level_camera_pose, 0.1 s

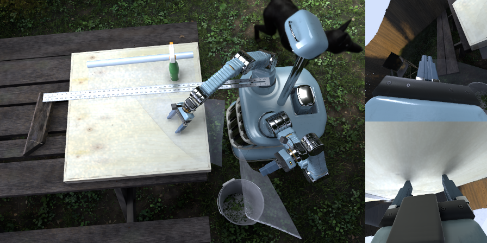R -122 1610 661, -57 76 -31, 48 0 -88, 80. L 264 1396 354, -87 27 -42, -6 79 61, 1. Camera 2429, -5 92 39, 100 5 0
R469903415443576469548500412080 L566849339413527458494579561001

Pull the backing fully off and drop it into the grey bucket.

L566858339416535458500577564004
